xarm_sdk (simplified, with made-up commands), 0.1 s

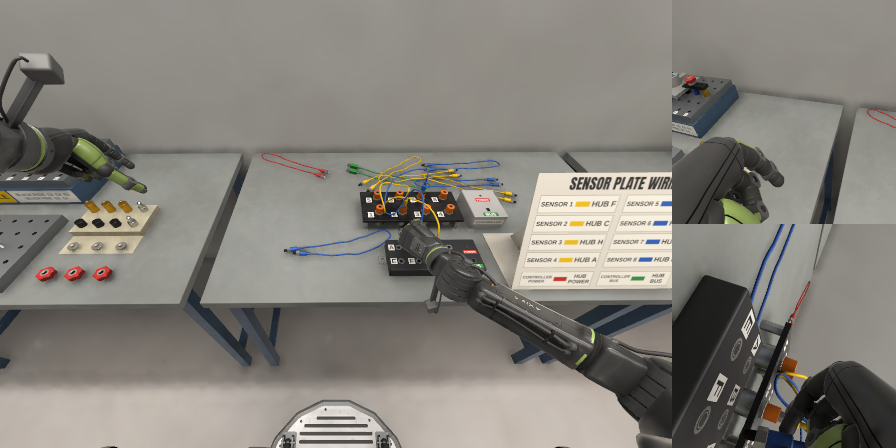R 550 -226 83, 79 -45 -42, 49 87 0, 2, tips 16 34 107, 19 56 108, 6 46 63, -10 43 56, -22 42 51. L 471 363 337, 30 -36 -88, -76 -64 0, 48, tips 15 -4 124, 15 -90 125, 7 -44 75, -10 -40 66, -21 -39 59. Base. Head 0 48. Camera 101 1 619, 67 0 -74, 0 -100 0
right.set_servo_cartesian([549.5, -226.4, 83.2, -179.6, 65.2, 151.1])
right.set_gripper_position(21)
right.move_thumb(15.8, 33.6, 106.9)
right.move_index(18.8, 56.4, 108.3)
right.move_middle(6.3, 45.6, 62.9)
right.move_ring(-9.8, 43.3, 55.6)
right.move_little(-22.0, 41.7, 50.6)
left.set_servo_cartesian([471.1, 363.2, 336.7, 179.7, -27.8, -49.7])
left.set_gripper_position(427)
left.move_thumb(14.8, -3.6, 123.7)
left.move_index(15.2, -90.1, 124.9)
left.move_middle(6.6, -43.7, 74.6)
left.move_ring(-9.5, -40.3, 66.2)
left.move_little(-21.1, -39.3, 59.5)
base.move(0.0, 0.0, 0.0)
head.move(0.0, 48.1)

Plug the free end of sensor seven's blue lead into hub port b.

right.set_servo_cartesian([550.5, -223.7, 70.2, -179.8, 65.2, 150.9])
right.set_gripper_position(0)
right.move_thumb(16.7, 41.6, 102.8)
right.move_index(20.2, 48.1, 104.0)
right.move_middle(6.4, 45.5, 63.0)
right.move_ring(-10.1, 42.8, 55.3)
right.move_little(-20.8, 41.9, 50.9)
left.set_servo_cartesian([471.3, 363.4, 336.5, 179.6, -27.8, -49.7])
left.move_thumb(14.8, -3.5, 123.7)
left.move_middle(6.6, -43.7, 74.7)
left.move_ring(-9.5, -40.4, 66.4)
left.move_little(-20.6, -39.6, 59.8)
base.move(0.1, 0.0, 0.0)
head.move(-0.1, 48.0)
